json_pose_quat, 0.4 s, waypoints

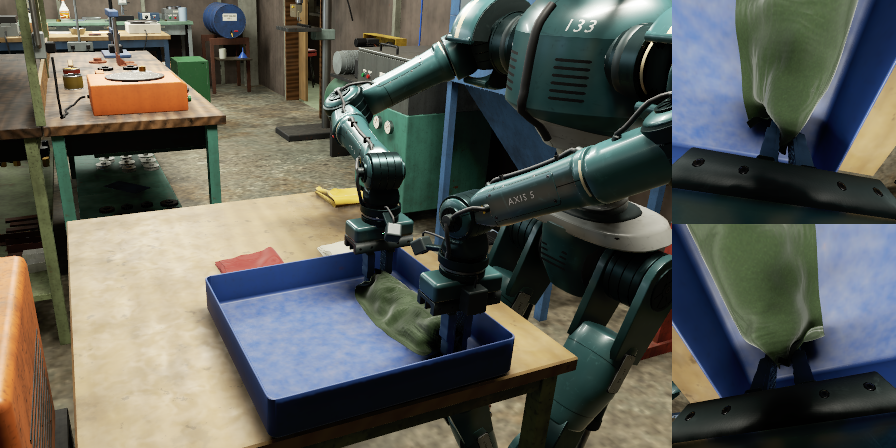R 379 -76 18, 0 -1 -100, 100 -6 0, 19. L 379 151 18, 1 1 -100, -100 8 -1, 12. Base. Camera 891 757 518, -43 -83 -37, -89 45 2
{"right": {"position": [0.379, -0.076, 0.018], "rotation": [0.005, 0.728, 0.686, -0.003], "gripper": 0.019}, "left": {"position": [0.379, 0.151, 0.018], "rotation": [0.006, -0.677, 0.736, -0.001], "gripper": 0.012}, "base": [0.000, 0.000, 0.000]}

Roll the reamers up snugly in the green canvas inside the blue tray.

{"right": {"position": [0.379, -0.075, 0.017], "gripper": 0.014}, "left": {"rotation": [0.005, -0.677, 0.736, -0.001], "gripper": 0.010}}
